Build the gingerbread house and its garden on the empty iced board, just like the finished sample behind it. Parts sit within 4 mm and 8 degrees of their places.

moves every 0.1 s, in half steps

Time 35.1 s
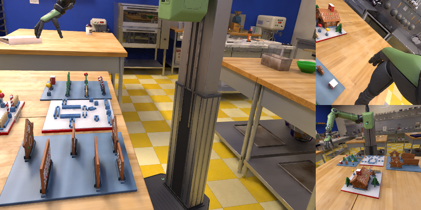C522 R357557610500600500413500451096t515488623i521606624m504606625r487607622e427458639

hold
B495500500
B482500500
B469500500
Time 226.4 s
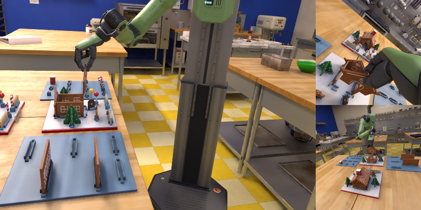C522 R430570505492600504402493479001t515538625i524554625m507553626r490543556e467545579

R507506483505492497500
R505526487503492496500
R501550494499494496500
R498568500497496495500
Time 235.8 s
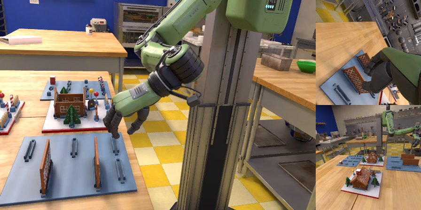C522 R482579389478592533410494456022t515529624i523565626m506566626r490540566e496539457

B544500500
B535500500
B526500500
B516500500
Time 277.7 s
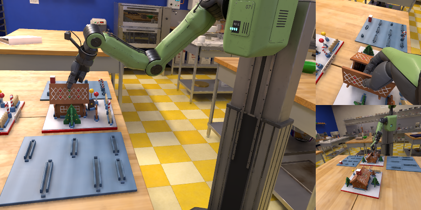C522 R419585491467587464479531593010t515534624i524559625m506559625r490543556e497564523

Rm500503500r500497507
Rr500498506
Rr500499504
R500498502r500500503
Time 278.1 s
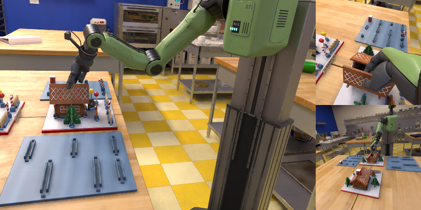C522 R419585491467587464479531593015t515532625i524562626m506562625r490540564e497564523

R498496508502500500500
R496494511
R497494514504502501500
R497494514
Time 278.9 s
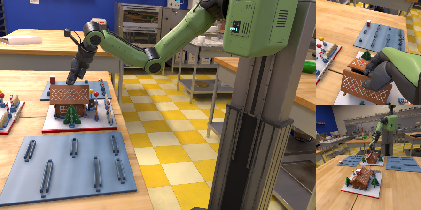C522 R418582496466588468479527594016t515532625i524562626m506562626r490540566e496563526

R496478509502502500500
R499480506
R502490502
hold
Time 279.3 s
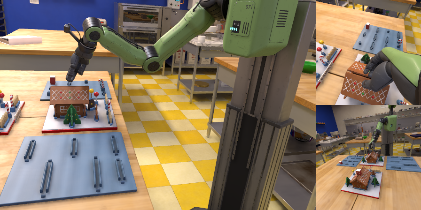C522 R417579497466589469480526595016t515532625i524562626m506562626r490540566e495561526

hold
R495494515504498499500t500497500i500503500m500503500
R491488535511498498500t500488500i500511500m500512500
R485482558517498497500t500485500i500514500m500515500
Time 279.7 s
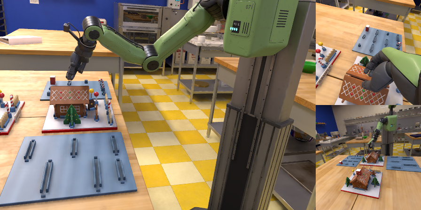C522 R416578501467590472480522595023t515528625i524566626m506566626r490540566e494560528

R481478576522498494500
R478474590524498492500
R476474593524498490500
R476472593523498488500
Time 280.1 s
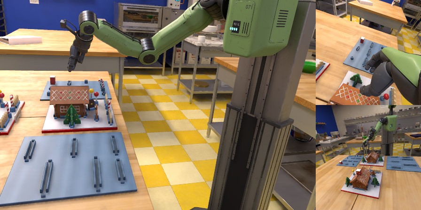C522 R412573520472595486479508597045t515516625i524577626m506578626r490540566e490553536

R476472593521500488500
R477472595519500485500
R477472597515500485500
R475474595511502484500
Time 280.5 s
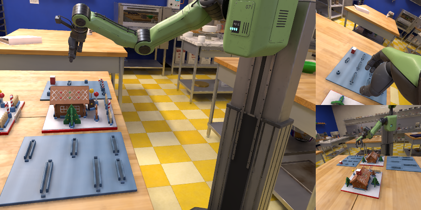C522 R407567541483599499479497598046t515516625i524577626m506578626r490540566e486545543

R475474595509500483500
R475474597505500485500
R477472597501500486500
R478474593498498489500
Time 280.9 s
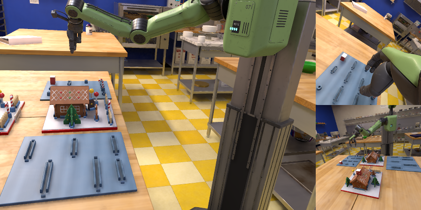C522 R402561562496600502478497598046t515516625i524577626m506578626r490540566e481534546

R481476588497496493500
R485482566496494497500
R491486545
R496492522500498500500
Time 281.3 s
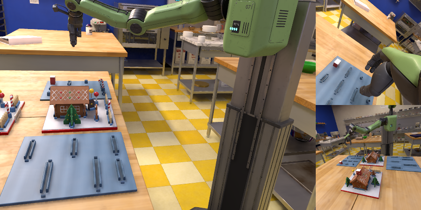C522 R399558577499600500475500597046t515516625i524577626m506578626r490540566e479525549

hold
hold
hold
hold
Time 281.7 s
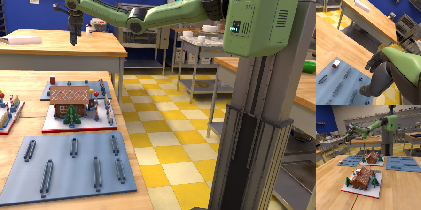C522 R399557577499600500475500597046t515516625i524577626m506578626r490540566e478525549

B500500498
B500500492
R500500500 B500500483
B500500473
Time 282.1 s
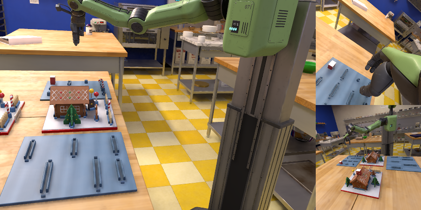C522 R401557583499600500478500598046t515516625i524577626m506578626r490540566e480525551

R501500504 B500500464
B500500456
B500500449
R502498502 B500500443
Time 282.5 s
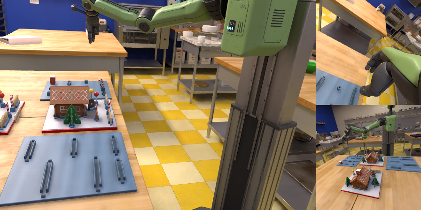C522 R416557610499600500492500600046t515516625i524577626m506578626r490540566e488525565

B500500437
B500500431
B500500426
B500500422
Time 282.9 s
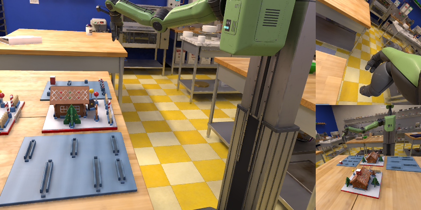C522 R445557644500600500513500599046t515516625i524577626m506578626r490540566e505524585

R502500500 B500500420
B500500418
B500500417
B500500417
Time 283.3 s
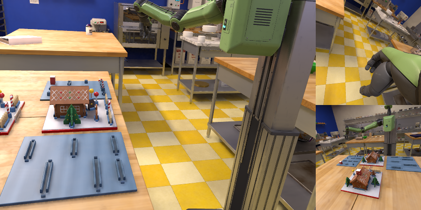C522 R486557676500600500537500593046t515516625i524577626m506578626r490540566e530524604

B500500419
B500500422
B500500425
B500500429
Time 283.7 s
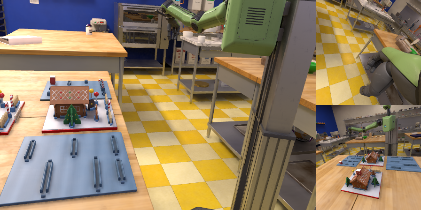C522 R532557696500600500557500582046t515516625i524577626m506578626r490540566e558524615

B500500435
R498498498 B500500441
B500500447
R496500497 B500500455
